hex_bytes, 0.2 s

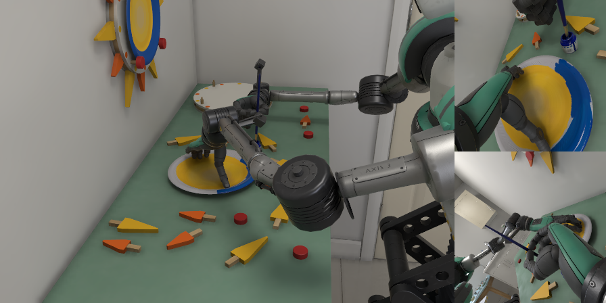R 68 476 1121, 38 -6 -92, -92 -4 -38, 0, tips 17 38 106, 19 54 108, 7 45 62, -10 43 56, -22 42 51. L -47 601 1038, 0 100 0, 35 0 -94, 96, tips 17 37 106, 21 -130 107, 3 -130 108, -13 -131 105, -31 -125 83. Base. Camera 603, -1 46 89, 100 3 0

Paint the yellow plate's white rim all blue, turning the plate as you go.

76B7F97EA800800800FFF8008008008008008008008008008008008008008008007F48067FE7FC8009D6000800800800800800800800800800800800800800800800800800800
